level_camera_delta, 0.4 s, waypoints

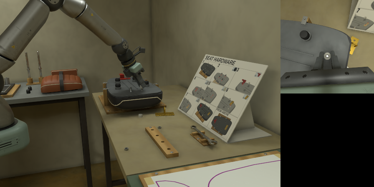R -4 286 1305, 41 87 27, 55 0 -84, 18. Base. Camera 418, -1 25 97, 100 4 0

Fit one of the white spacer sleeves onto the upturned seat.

R500510500500500500482 B500500500
